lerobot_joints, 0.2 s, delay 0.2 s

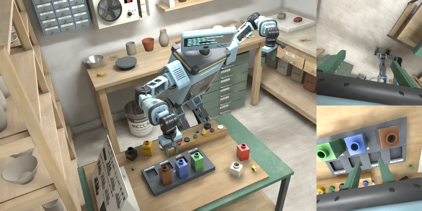R joints -22 110 50 68 102 -93 8, 481 -621 182, -1 0 -100, -24 -97 0, 42. L joints 20 117 30 120 123 -92 40, 368 363 278, 0 0 -100, 0 -100 0, 110. Torso joints 389. Base. Camera 1330 -1248 1238, -67 46 -58, 62 78 -10
{"right_j1.pos": -22.0, "right_j2.pos": 109.5, "right_j3.pos": 49.8, "right_j4.pos": 68.3, "right_j5.pos": 102.2, "right_j6.pos": -93.3, "right_j7.pos": 7.5, "right_grip.pos": 38, "left_j1.pos": 19.6, "left_j2.pos": 116.9, "left_j3.pos": 29.6, "left_j4.pos": 120.4, "left_j5.pos": 122.8, "left_j6.pos": -92.2, "left_j7.pos": 40.2, "left_grip.pos": 100, "t1.pos": 389.2, "forward.pos": 0.0, "left.pos": 0.0, "turn_left.pos": 0.0}

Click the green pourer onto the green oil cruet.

{"right_j1.pos": -17.9, "right_j2.pos": 101.6, "right_j3.pos": 52.9, "right_j4.pos": 97.4, "right_j5.pos": 99.0, "right_j6.pos": -95.8, "right_j7.pos": 31.2, "right_grip.pos": 38, "left_j1.pos": 19.6, "left_j2.pos": 116.9, "left_j3.pos": 29.6, "left_j4.pos": 120.5, "left_j5.pos": 122.7, "left_j6.pos": -92.1, "left_j7.pos": 40.2, "left_grip.pos": 100, "t1.pos": 389.4, "forward.pos": -0.2, "left.pos": -0.1, "turn_left.pos": 0.0}
